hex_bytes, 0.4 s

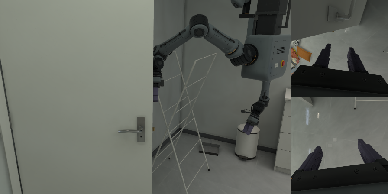R 771 784 1708, -40 91 -14, 18 23 96, 94. L 59 413 1344, -2 92 -40, 3 40 92, 45. Base. Camera 1555, 0 29 96, 100 0 0

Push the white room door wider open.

800800800800800800000AD666C82C9547E2816841800800800
